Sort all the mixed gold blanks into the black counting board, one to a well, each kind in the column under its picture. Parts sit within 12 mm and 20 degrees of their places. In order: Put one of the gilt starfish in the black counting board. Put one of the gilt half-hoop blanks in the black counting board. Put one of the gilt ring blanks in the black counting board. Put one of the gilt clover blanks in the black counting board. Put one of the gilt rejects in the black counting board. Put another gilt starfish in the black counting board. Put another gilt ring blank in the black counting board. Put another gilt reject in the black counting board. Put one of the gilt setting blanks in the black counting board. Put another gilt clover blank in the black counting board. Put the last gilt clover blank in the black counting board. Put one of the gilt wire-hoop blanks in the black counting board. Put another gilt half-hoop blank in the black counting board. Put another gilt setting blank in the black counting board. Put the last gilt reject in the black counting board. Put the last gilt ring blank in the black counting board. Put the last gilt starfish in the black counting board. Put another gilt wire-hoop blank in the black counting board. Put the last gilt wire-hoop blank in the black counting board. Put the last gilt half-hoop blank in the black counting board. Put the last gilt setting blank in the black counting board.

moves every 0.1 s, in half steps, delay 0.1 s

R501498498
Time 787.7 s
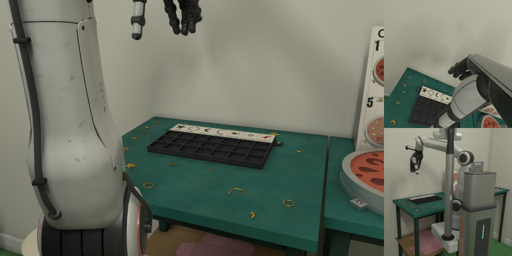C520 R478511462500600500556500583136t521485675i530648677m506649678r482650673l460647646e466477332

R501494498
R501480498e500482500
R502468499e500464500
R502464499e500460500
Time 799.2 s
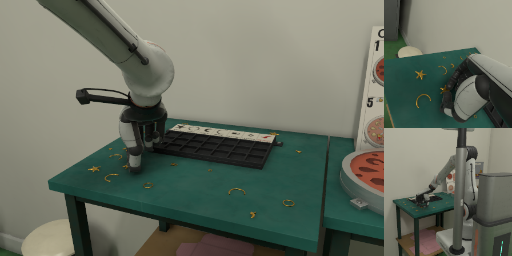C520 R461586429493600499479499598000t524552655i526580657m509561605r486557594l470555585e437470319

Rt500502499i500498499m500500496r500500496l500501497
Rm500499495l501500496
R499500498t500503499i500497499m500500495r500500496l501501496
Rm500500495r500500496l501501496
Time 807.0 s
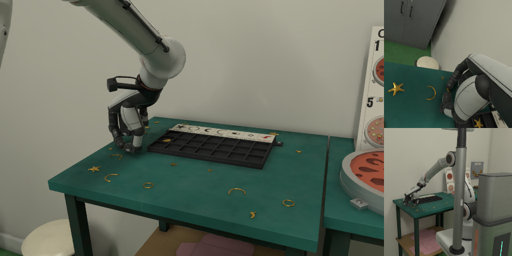C520 R452586453494600496437499578001t525550654i526582656m509562593r486559583l469558575e447479345

R525478460502520499500
R554480447502530499500
R583482439500534500500
R605490442498538501500
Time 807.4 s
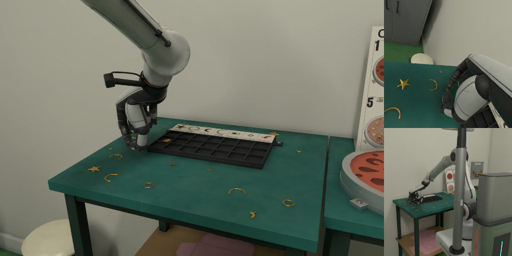C520 R463581442493600499455498589001t524550655i526582657m509563592r485560581l469559574e445474333

R614496452498540501500
R612498471498540499500
R598500489498540499500
R576500513499538498500
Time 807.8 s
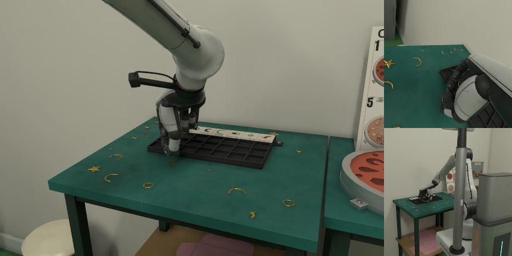C520 R484581436492600500480498598001t524550655i526582657m509563592r485560581l469559574e446473329

R554498532499536496500
R532498535499532496500
R520498530501526496500
R509502518501514498500
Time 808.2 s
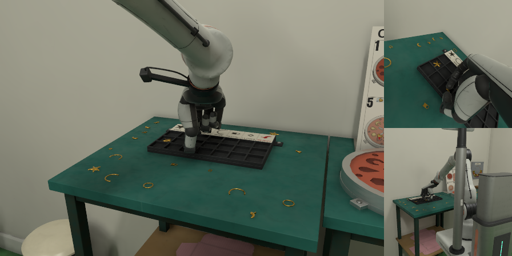C520 R495581441492600501506500600001t524550655i526582657m509563592r485560581l469559574e449474331

R502506506
R500506500
hold
hold
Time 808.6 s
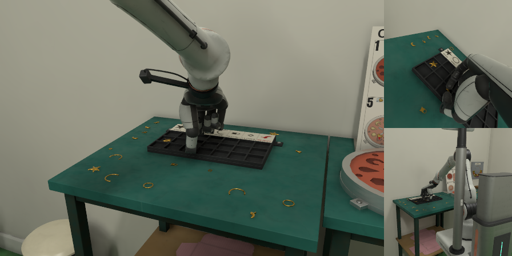C520 R496582443493600502509499600001t524550655i526582657m509563592r485560581l469559574e449474332

hold
Rt500502499i500498499
R498498499t499500500i500499500
Rt500499500i500501500
Rt500498500i500502500
Rt501497500i500503500
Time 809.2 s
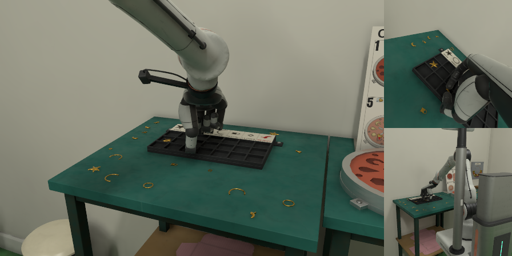C520 R495582443493600502509499600001t524550655i526582657m509563592r485560581l469559574e449474332

Rt500496500i499505500m500499506r500498505l500500503
Rm500500509r500498506l500500505
Rm500500509r500499504l501497507
Rm500500507r500500503l500499504
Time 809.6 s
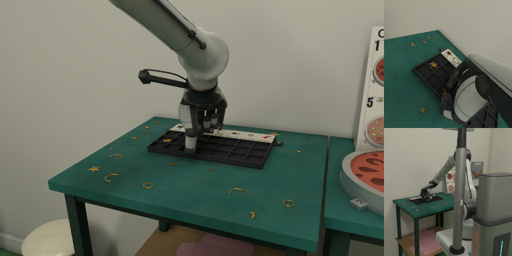C520 R495582443493600502509499600008t524546655i525588657m509562599r486558586l469558578e449474332

Rm500499505r500500503l500500502
Rm500500503l500500502
Rm500500502r500500503
Rr500500503
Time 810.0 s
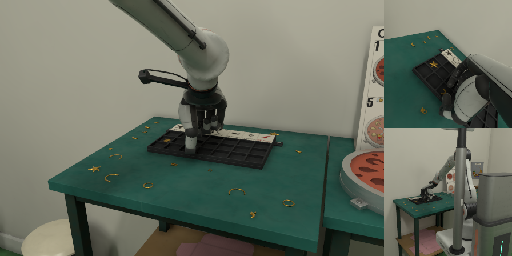C520 R495582443493600502509499600008t524545655i525588657m509562604r486558590l469557582e449474332

Rr500500503l501500502
hold
Rr500499502l501499501
Rl501499501
R499494498t500498500i500502499
R499488498
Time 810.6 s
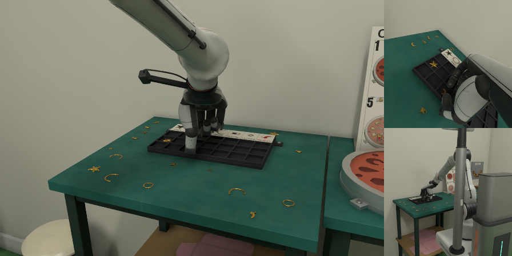C520 R495582443493600502509499600008t524545655i525588657m509561605r486557594l470556584e449474332

R495482487500498500500
R483482465500494500500
R472486439500490500500
R460492417500490500500
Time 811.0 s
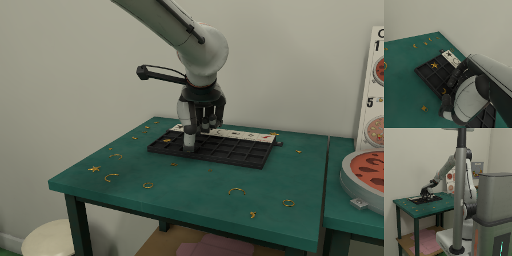C520 R493579438493600502506499600011t524544655i525590656m509562605r486557594l470556585e445472326

R455500406500490500500
R452506401498488501500
R454510402496488501500
R459512414497490503500
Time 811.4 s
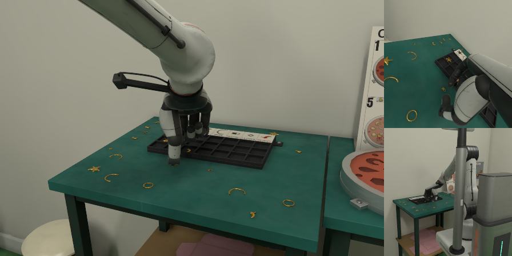C520 R483579419494600502498498600011t524543655i525590656m509562605r486557594l470556585e434470311

R465516429497490503500
R474520447496490501500
R483518467496492501500
hold
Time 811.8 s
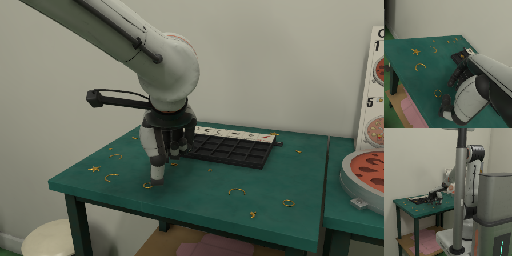C520 R477582406494600502492498600011t524543655i525590656m509562605r486557594l470556585e428470304

R499502496499498502500
hold
hold
hold
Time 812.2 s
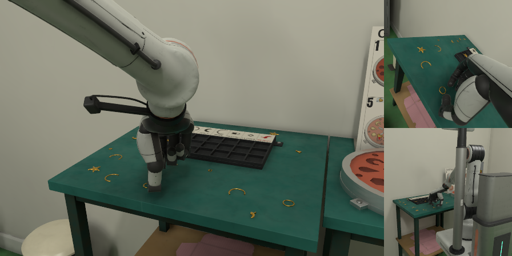C520 R476583404493600501490498600011t524543655i525590656m509562605r486557594l470556585e428470304

R490506503
R480512503
R484514502
R494510502500500500500
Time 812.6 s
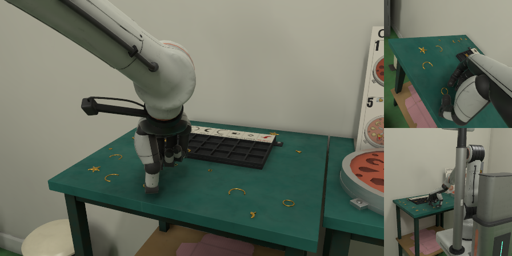C520 R473585404493600500490499600011t524543655i525590656m509562605r486557594l470556585e428470304

R500506500
hold
hold
Rt500506500i500496500
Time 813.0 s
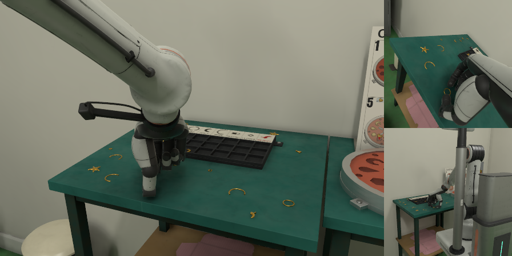C520 R473586405493600500490499600011t524543654i525590656m509562605r486557594l470556585e429470305

hold
R499502498i500495500
Rt500502500i500495500
Rt500501500
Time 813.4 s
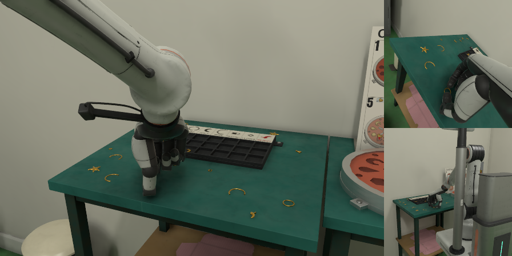C520 R473587405493600501490499600003t524549654i525586656m509562605r486557594l470556585e429470305

Rt500502500i500496500
Rt500498500i500499500
Rt500499499m500500498r500500497l500500498
Rt500501499i500498499m500500496r500500496l500500497
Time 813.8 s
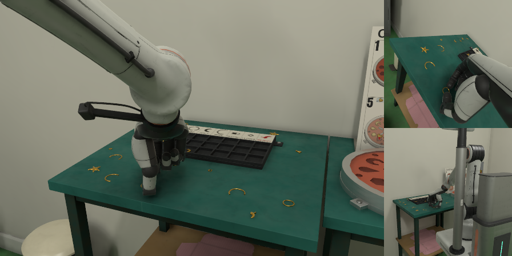C520 R473587405493600501490499600002t524549654i526583656m509562605r486557593l470556584e429470305

Rm500500496l500500497
Rm500500496r500501497l501501497
hold
Rr500501498
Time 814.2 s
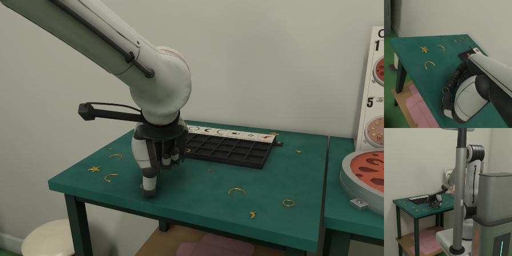C520 R473587405493600501490499600002t524549654i526583656m509562599r486558589l470557580e429470305

R500496500i500499500
R502490499
R502486508
R507488525500504500500
R510490547
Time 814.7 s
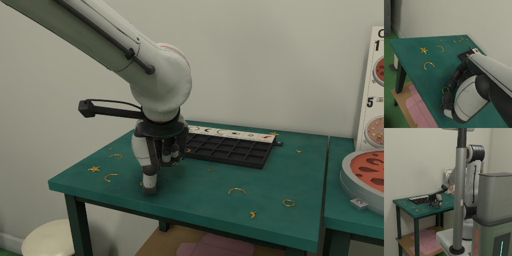C520 R473585406493600500491499600001t524549654i526583656m509562599r486558588l470557580e429470305

R514488569500504500500
R519484588500506500500
R520484602502506499500
R524488607502506499500
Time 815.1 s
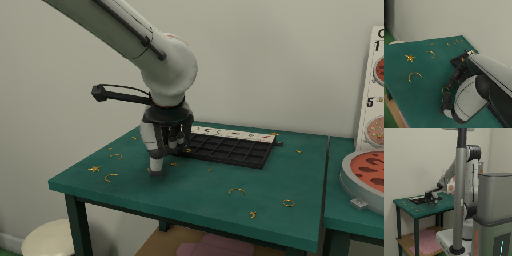C520 R476583420493600499494500600001t524549654i526583656m509562599r486558588l470557580e436470313

R530492606504506499500
R531496597504506499500
R530496583
R528496567504506499500
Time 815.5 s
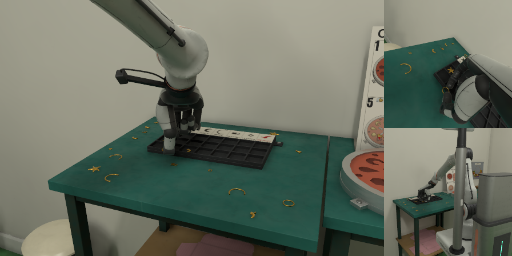C520 R482581442492600499498501600001t524549654i526583656m509562599r486558588l470557580e445473330

R524496552
R519498541504506499500
R514496529504506499500
R509498518
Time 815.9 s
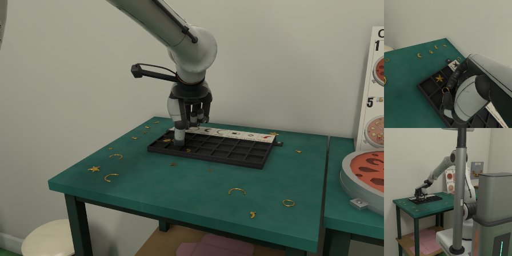C520 R488582456492600499502501600001t524549654i526583656m509562599r486558588l470557580e451477340

R504504507
R500506500
R499502498
R499498498502502499500
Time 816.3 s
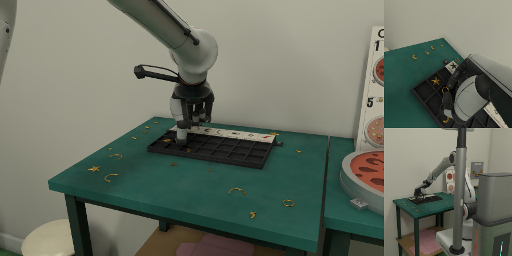C520 R489583458493600500503500600001t524549654i526583656m509562599r486558588l470557580e451478341

hold
hold
R505498497
R509498496
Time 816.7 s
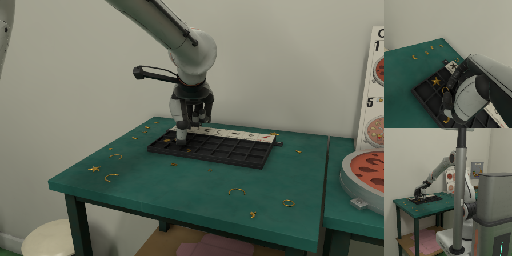C520 R489583458493600501503499600001t524549654i526583656m509562599r486558588l470557580e451478341

R507498496
hold
R499498498
hold
Rt500501500
Rt500501500
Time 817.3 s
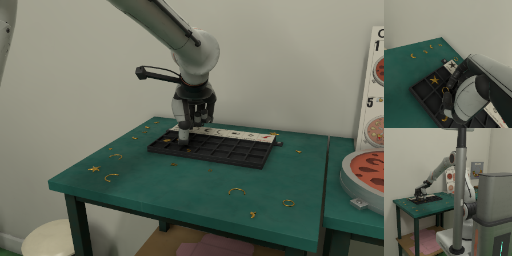C520 R490583457493600501503499600001t524549654i526583656m509562599r486558588l470557580e451478341

R499496498t500499500i500501500
Rt500498500i500502500
Rt500497500i500503500
Rt500495500i499505500m500500502r500500502l500500501
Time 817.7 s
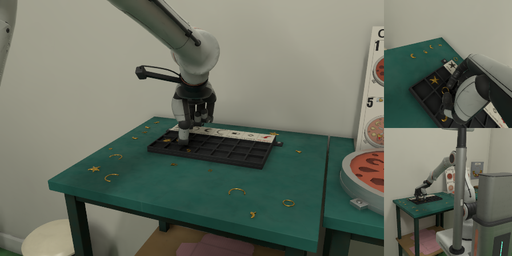C520 R490582457493600501503499600003t524548654i526583656m509562599r486558588l470557580e451478341

Rt500497500m500500503r500500503l500500502
Ri499503500l500499503
Rm499500503r500500503l500499503
Rm499500503
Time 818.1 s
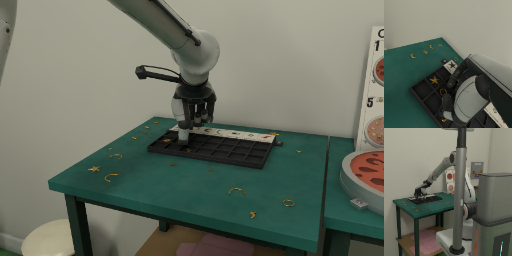C520 R490582457493600501503499600009t524544654i525589656m509562603r486558592l470556583e451478341

Rr500500502l501500502
hold
hold
R499496498
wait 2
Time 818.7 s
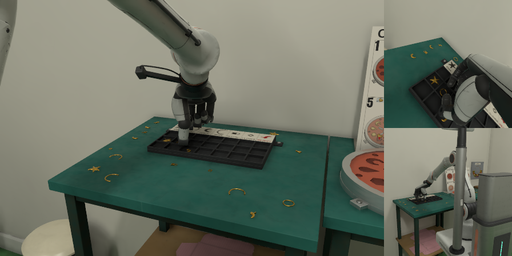C520 R490582457493600501503499600009t524544654i525589656m509561604r486558594l470556585e451478341

R501496498
hold
hold
R499492498t500503500i500497500
R495484497t501505500i501495500
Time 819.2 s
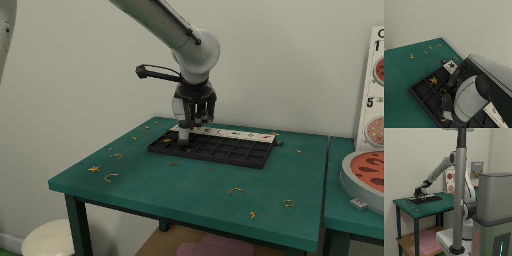C520 R490582457493600501503499600009t524544654i525589656m509561604r486558594l470556585e451478341

R474482494500504500500
R447486493501508502500t500499500i500499499
R419492490501512502500t500501499i500498498m500500499r500500498l500500499
R399496487501512502500t500501500i500498500m500500501r500499500l500499500
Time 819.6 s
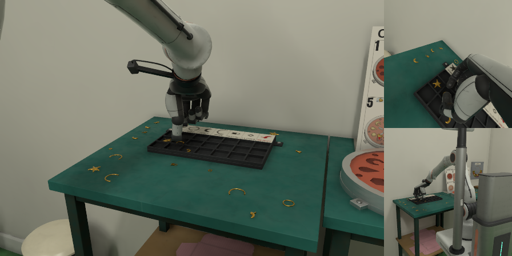C520 R482579457492600502508499600004t524548654i525586656m509561605r486558594l470556585e446475336

R389502485499510504500t500500499i500498500m500501500
R389506485499510504500t500502499i500496499m500501497r500500497l500500497
R399508487501510504500t500500501i500499500m500501501r500501500l500501500
R408510489501510504500t500502500i500498499m500500501r500501499l500501499
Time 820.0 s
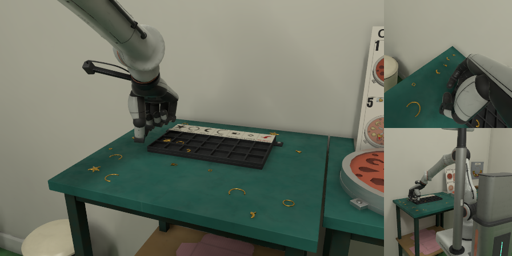C520 R462580455490599502515499599003t524549653i526584656m509562603r486557593l470555584e439472330

R430516491501510504500t500500501i500501501m500500503r500500502l500500502
R451518494501510504500
R474512496
hold
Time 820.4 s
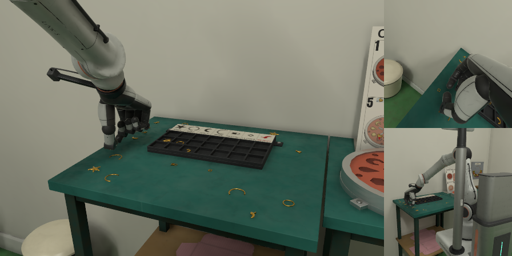C520 R445584453488599504524499597002t525550654i526584657m509562605r486557593l469556584e435471327

Rl501500500
hold
R499500498
R490506503500492500500
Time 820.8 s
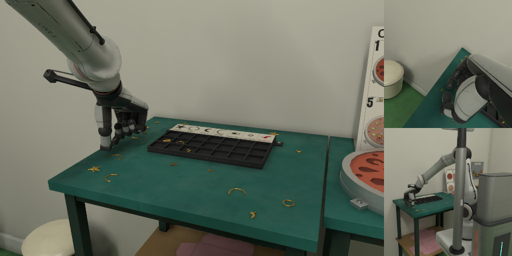C520 R444584453488599504524499597002t525550654i526584657m509562605r486557593l470556584e435472327

R481512507500484500500
R487514505
R496510501501496502500
R499504498
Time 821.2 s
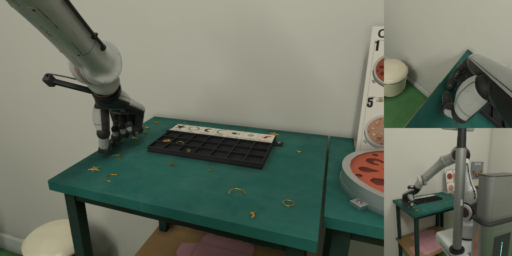C520 R442586454488599503517499599002t525550654i526584657m509562605r486557593l470556584e436472330

hold
hold
Rt500504500i500495500
hold
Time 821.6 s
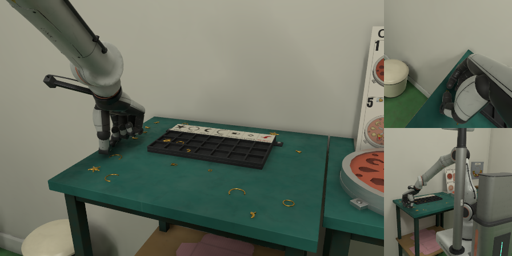C520 R442587455487599503516499599001t525550654i526584656m509562605r486557593l470556584e436472330

R499504498
Rt500503500i501495500
hold
Rt500503501i501496501
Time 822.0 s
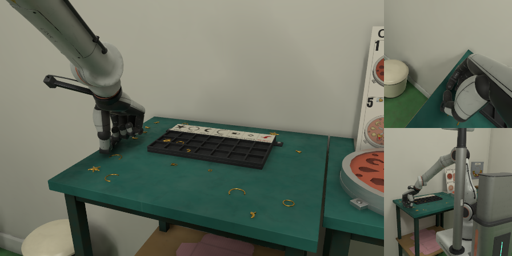C520 R442587455487599504516499599000t525554654i526579656m509562605r486557593l470556584e436472330

Rt500499500i499500500
Rt500501499i500498499m500500498r500500498l500500499
R501504496i500498498m500499495r500500496l500500496
Rt500502499i500497499l501500496
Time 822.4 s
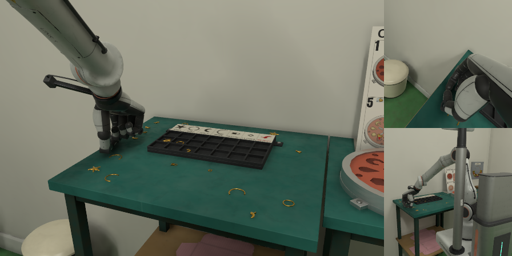C520 R442587455487599504516499599000t524555654i526577656m509562604r486557592l470556584e436472330

Rm500500495r500500496l501501496
Rm500500495r499500496l501501496
hold
Rm500500496r500501496l500501497
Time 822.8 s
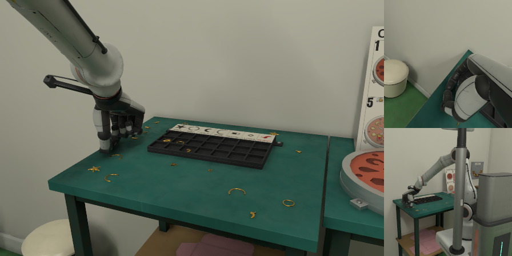C520 R442587455487599503516499599000t524554654i526577656m509561597r486557587l470557578e436472330

hold
R501494498m500501497l500501498
R501488496m500501498r499502498
R501486498
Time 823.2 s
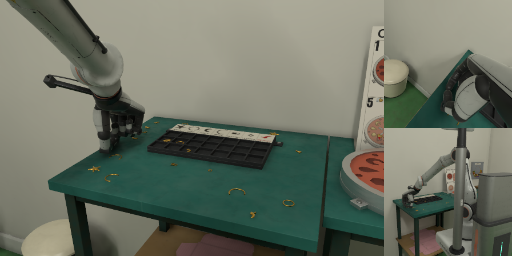C520 R442586455487599503516499599000t524554654i526576656m509562593r486558584l470558576e436472330

hold
hold
hold
R518490489499502498500
